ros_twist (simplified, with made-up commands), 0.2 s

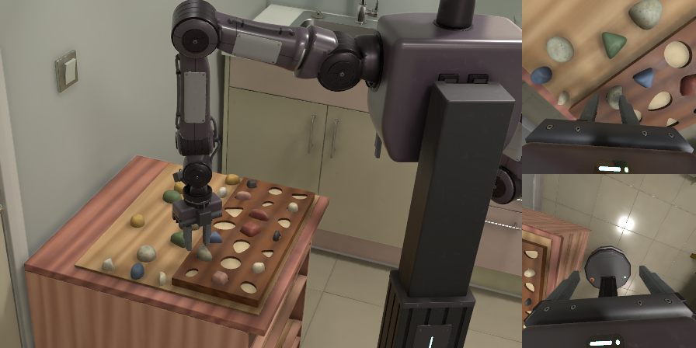R 373 -44 983, 0 0 -100, 0 -100 0, 110. L 125 511 871, 0 0 -100, 41 -91 0, 37. Base. Camera -1308 551 1915, 85 -11 -51, -10 -99 5

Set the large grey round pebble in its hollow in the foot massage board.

right_twist: {linear: {x: 0.000, y: 0.000, z: 0.000}, angular: {x: 0.00, y: 0.00, z: 0.00}}
right_gripper: {position: 0.110}
left_twist: {linear: {x: 0.040, y: 0.183, z: 0.022}, angular: {x: 0.02, y: -0.01, z: -0.10}}
left_gripper: {position: 0.061}
cmd_vel: {linear: {x: 0.000, y: 0.000}, angular: {z: 0.00}}
